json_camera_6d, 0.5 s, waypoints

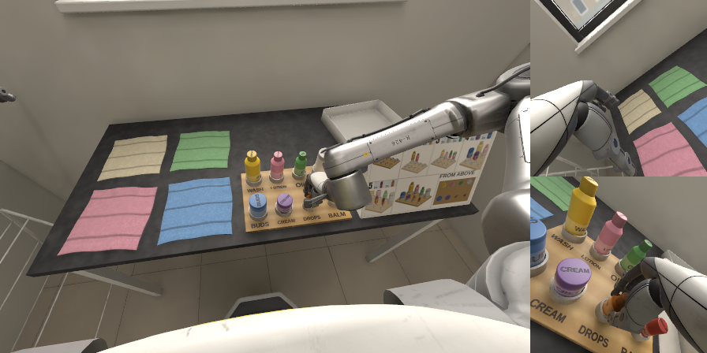R 154 74 655, 0 61 79, -13 -78 61, 24, tips 15 29 134, 26 69 135, 7 69 135, -11 47 60. L -511 -113 346, 0 61 79, 14 78 -61, 104, tips 9 10 133, 25 -112 135, 7 -113 135, -11 -113 131. Base. Head -8 52. Camera 632, 0 -61 -79
{"right": {"position": [0.154, 0.074, 0.655], "rotation": [-0.991, 0.104, -0.084, -0.134, -0.783, 0.607], "gripper": 0.024, "thumb": [0.015, 0.029, 0.134], "index": [0.026, 0.069, 0.135], "middle": [0.007, 0.069, 0.135], "ring": [-0.011, 0.047, 0.060]}, "left": {"position": [-0.511, -0.113, 0.346], "rotation": [0.990, -0.109, 0.084, 0.138, 0.781, -0.609], "gripper": 0.104, "thumb": [0.009, 0.010, 0.133], "index": [0.025, -0.112, 0.135], "middle": [0.007, -0.113, 0.135], "ring": [-0.011, -0.113, 0.131]}, "base": [0.000, 0.000, 0.000], "head": [-0.138, 0.908]}

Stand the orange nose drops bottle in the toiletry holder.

{"right": {"position": [0.154, 0.075, 0.657], "rotation": [-0.991, 0.105, -0.085, -0.134, -0.784, 0.607], "gripper": 0.009, "thumb": [0.010, 0.044, 0.129], "index": [0.025, 0.062, 0.133], "middle": [0.006, 0.062, 0.132], "ring": [-0.011, 0.046, 0.061]}, "left": {"position": [-0.511, -0.113, 0.346], "rotation": [0.990, -0.109, 0.084, 0.138, 0.782, -0.608], "gripper": 0.104, "thumb": [0.009, 0.010, 0.133], "index": [0.025, -0.112, 0.135], "middle": [0.007, -0.113, 0.135], "ring": [-0.011, -0.113, 0.131]}, "base": [0.000, 0.000, 0.000], "head": [-0.139, 0.908]}
